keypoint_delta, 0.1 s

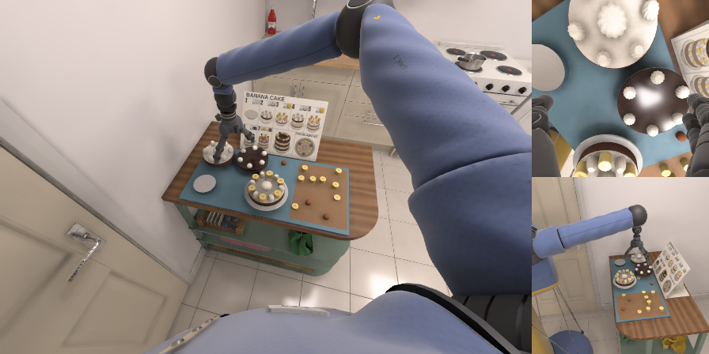R -144 670 696, 1 100 -1, 70 0 72, 152, tips 0 -103 170, 15 101 172, -15 101 172. Base. Head -8 51. Camera 1635, 0 78 62, 100 0 0

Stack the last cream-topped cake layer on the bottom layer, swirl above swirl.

R480502513493502507506500494t500499500i500500500m500500500 B500500500
